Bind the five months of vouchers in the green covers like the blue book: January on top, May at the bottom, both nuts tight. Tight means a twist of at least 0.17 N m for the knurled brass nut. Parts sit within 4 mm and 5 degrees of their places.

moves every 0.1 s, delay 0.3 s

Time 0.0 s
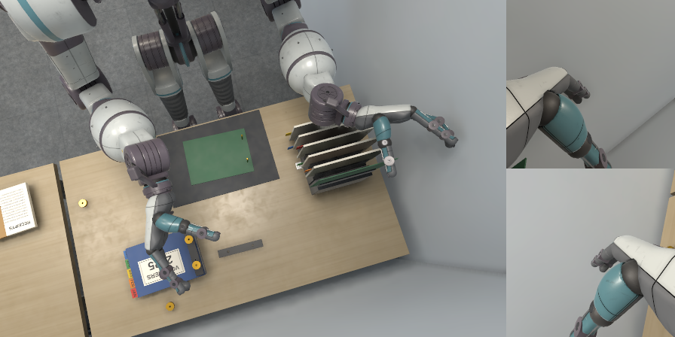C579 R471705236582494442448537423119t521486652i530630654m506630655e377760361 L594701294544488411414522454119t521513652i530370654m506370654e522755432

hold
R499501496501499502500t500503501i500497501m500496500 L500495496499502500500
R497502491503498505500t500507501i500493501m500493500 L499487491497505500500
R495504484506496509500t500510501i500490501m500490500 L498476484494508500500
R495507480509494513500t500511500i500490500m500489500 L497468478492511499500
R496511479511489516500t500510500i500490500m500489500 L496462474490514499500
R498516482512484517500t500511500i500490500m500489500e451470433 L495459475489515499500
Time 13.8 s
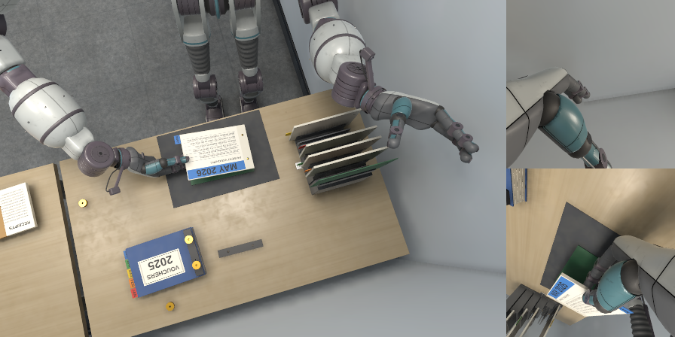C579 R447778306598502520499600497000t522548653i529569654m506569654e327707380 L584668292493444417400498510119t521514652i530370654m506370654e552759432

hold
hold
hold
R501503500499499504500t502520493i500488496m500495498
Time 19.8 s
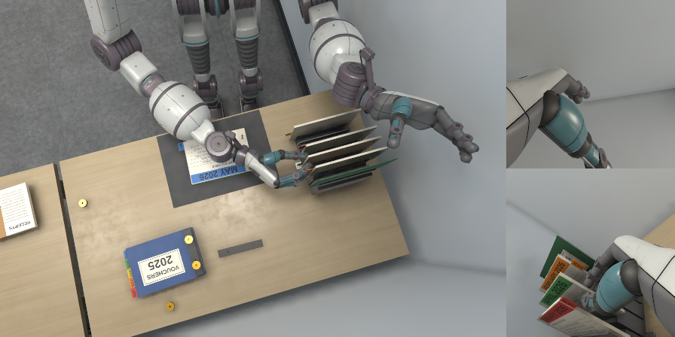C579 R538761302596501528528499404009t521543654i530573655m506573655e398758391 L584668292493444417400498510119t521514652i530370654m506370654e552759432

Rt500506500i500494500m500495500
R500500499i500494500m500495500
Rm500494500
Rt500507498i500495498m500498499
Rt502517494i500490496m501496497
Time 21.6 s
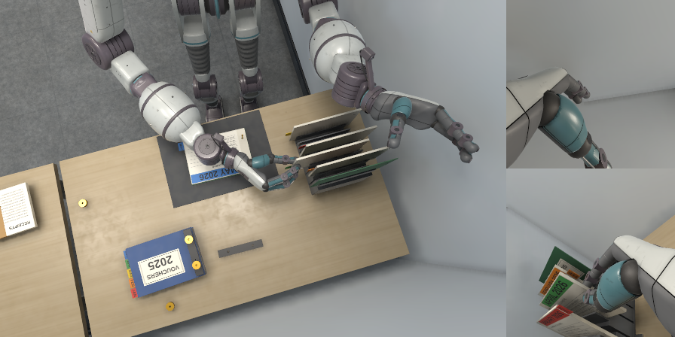C579 R528759299596501528528499404000t522547654i531568655m506568654e392756392 L584668292493444417400498510119t521514652i530370654m506370654e552759432

R453477487501500499500e466487499
R452477487e466485499
R452483490506500500500e461480499
R453490494511500502500
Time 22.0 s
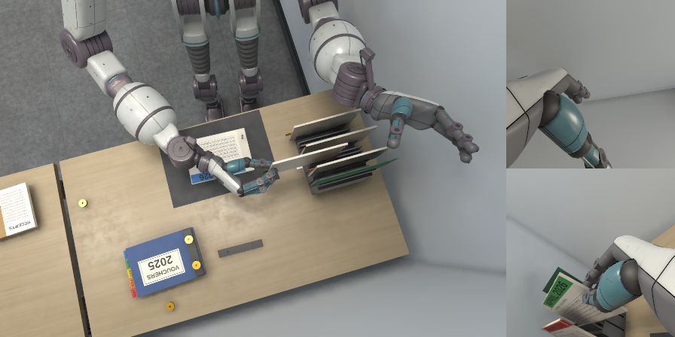C579 R507749293596502527527499404000t522547654i531568655m506568654e374750390 L584668292493444417400498510119t521514652i530370654m506370654e552759432

R459500499515501503500
R468507504517501504500
R475511506518500504500
R478512507518500505500
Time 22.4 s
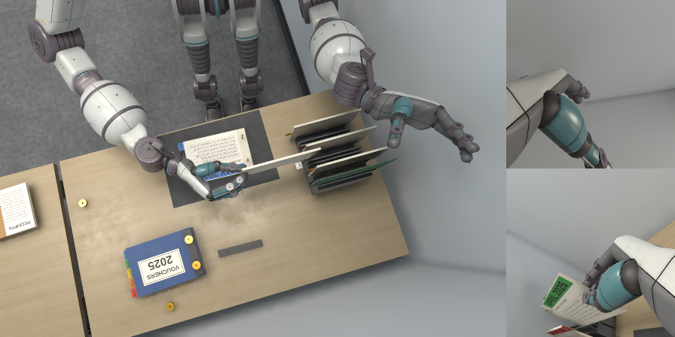C579 R490744290596501527526510404000t522547654i531568655m506568654e360742389 L585668292493444417400498510119t521514652i530370654m506370654e552759432

R479515507519500505500
R478514507519501505500
R478513508518501505500e473467488
R478513508518501505500e476468489
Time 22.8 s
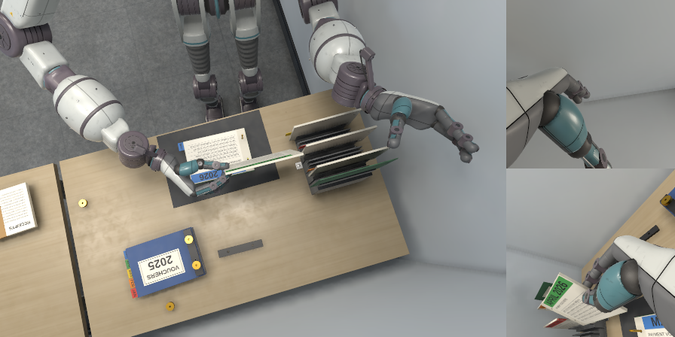C579 R480748293597501525524536410000t522547654i531568655m506568654e344729385 L585668292493444417400498510119t521514652i530370654m506370654e552759432

R478514507518501505500e480471491
R479513507518501505500e483474493
R479514508519500505500e486477494
R479514508519500504500e488480495
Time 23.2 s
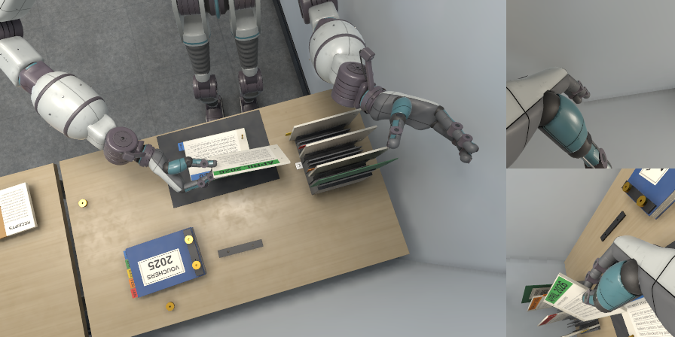C579 R470754296597500523519560422000t522547654i531567655m506568654e332715381 L584668292493444417400498510119t521514652i530370654m506370654e552759432

R478513507518500504500e489482496
R478514507518500505500e491484497
R479513507518500505500
R479512507518501505500
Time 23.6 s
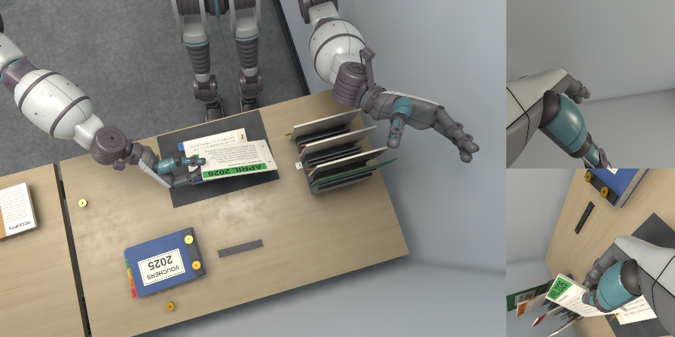C579 R462760299598500522513579440000t522547654i531567655m506568654e326705379 L585668292493444417400498510119t521514652i530370654m506370654e552759432

R479514508519501505500
R479513507518500505500
R480513507517500504500t504528488i498483493m501493497
R481512506516500504500
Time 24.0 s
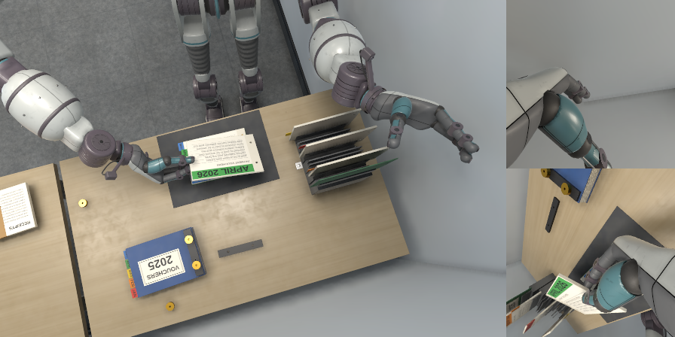C579 R451766302598501520506594466000t521547654i531567654m506568654e322698377 L585668292493444417400498510119t521514652i530370654m506370654e552759433

R484510506514500504500
R487508504511500503500
R491506503508500502500
R494504502505500501500
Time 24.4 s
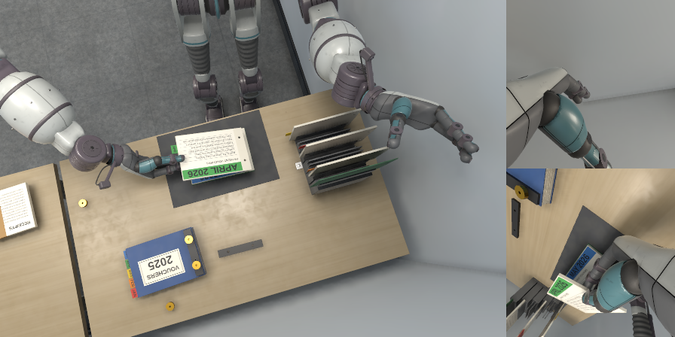C579 R444770305598502520501599486001t521547654i530567655m506568654e321696377 L584668292493444417400498510119t521514652i530370654m506370654e552759432

hold
hold
hold
R501499500501500499500
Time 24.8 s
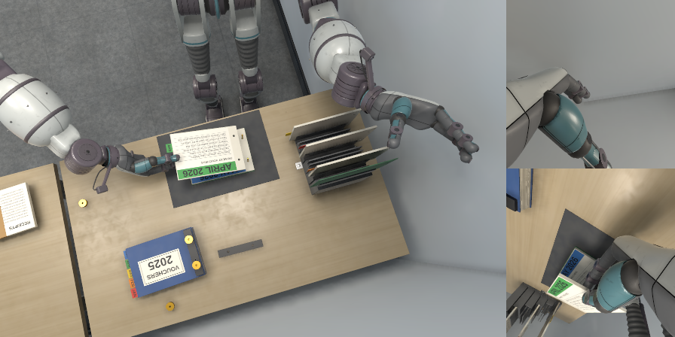C579 R441773306598503520498600497001t521546654i530567655m506568654e321695376 L584668292493444417400498510119t521514652i530370654m506370654e552759432

R501500500
R505502501501500499500
R510505501502499498500
R513506502502499497500
